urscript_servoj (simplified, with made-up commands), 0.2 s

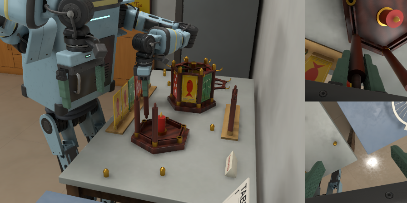R joints -18 128 27 105 121 -77 29, 412 -381 371, 0 0 -100, 0 -100 0, 110. L joints 82 31 -86 133 74 -97 128, 276 95 180, 2 1 -100, 47 -88 0, 21. Torso joints 510. Base. Camera 956 -905 690, -49 76 -42, 84 54 0
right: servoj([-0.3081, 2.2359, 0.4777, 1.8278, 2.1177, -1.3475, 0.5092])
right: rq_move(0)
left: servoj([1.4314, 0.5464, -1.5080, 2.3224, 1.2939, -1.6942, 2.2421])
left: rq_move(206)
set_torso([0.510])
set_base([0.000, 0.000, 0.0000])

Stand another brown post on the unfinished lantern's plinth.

left: servoj([1.4258, 0.5314, -1.5138, 2.3263, 1.2869, -1.6937, 2.2465])
left: rq_move(255)
